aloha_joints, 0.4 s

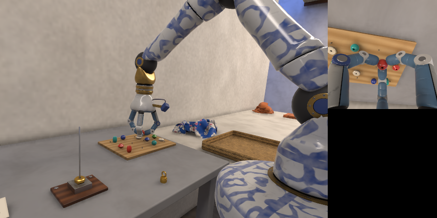R joints -12 33 8 99 -5 48 -59, 518 151 61, 1 1 -100, 16 99 1, 15, tips 0 -16 132, 14 8 132, -13 8 132. Torso joints 528. Base. Camera -72 486 272, 80 -58 -16, -57 -82 7
[-0.215, 0.580, 0.134, 1.723, -0.088, 0.834, -1.028, 0.11, 0.000, -0.016, 0.132, 0.014, 0.008, 0.132, -0.013, 0.008, 0.132, 0.528, 0.000, 0.000, 0.000]

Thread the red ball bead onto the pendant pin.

[-0.352, 0.467, 0.182, 1.724, -0.092, 0.951, -0.901, 0.00, 0.000, -0.013, 0.131, 0.007, 0.003, 0.128, -0.007, 0.005, 0.128, 0.528, 0.000, 0.000, 0.000]
